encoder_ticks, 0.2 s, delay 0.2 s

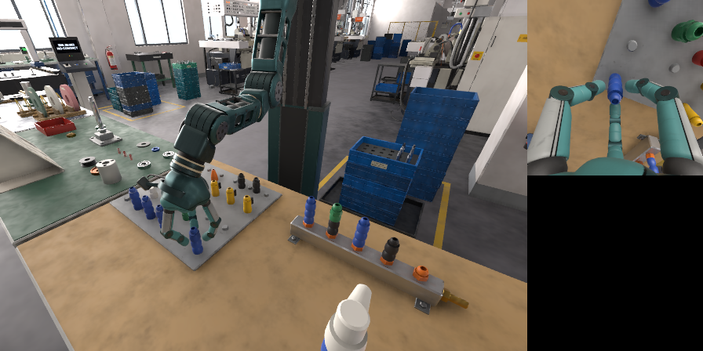R joints -3 17 78 -14 -57 -158, 544 -1 57, 0 0 -100, -96 27 0, 35, tips 0 -25 152, 22 13 152, -22 13 152. Torso joints 842. Base. Camera 815 308 438, -76 -38 -52, -45 89 -1
2019,2241,2932,1891,1400,250,35,0,-25,152,22,13,152,-22,13,152,842,0,0,2048

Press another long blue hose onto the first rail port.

2019,2240,2927,1890,1407,252,29,0,-21,152,19,11,152,-19,11,152,842,0,0,2048
